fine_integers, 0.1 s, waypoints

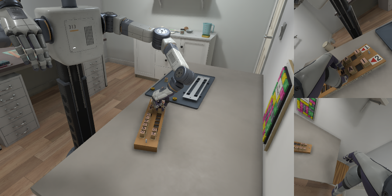R 469 -328 1261, 0 0 -100, 100 0 0, 96, tips 15 -12 123, 21 106 124, 4 106 125, -13 107 122, -28 104 102. L 560 128 917, 0 0 -100, 84 55 0, 6, tips 15 -32 124, 16 -59 125, 7 -45 63, -10 -43 56, -22 -42 51. Base. Camera 1046 -487 1434, -59 63 -50, 73 69 1
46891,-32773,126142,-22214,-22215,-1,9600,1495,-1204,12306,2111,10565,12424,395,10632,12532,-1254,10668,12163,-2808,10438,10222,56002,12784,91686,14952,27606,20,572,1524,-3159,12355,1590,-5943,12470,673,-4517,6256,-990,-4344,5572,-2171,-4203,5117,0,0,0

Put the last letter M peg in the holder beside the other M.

46880,-32723,126139,-22214,-22213,0,9600,1492,-1200,12307,2112,10562,12425,393,10631,12533,-1256,10666,12164,-2809,10436,10223,55934,12710,90614,14948,27611,23,0,1685,-4692,11808,1857,-4505,11936,670,-4518,6246,-1002,-4372,5549,-2132,-4185,5142,-12,39,-2
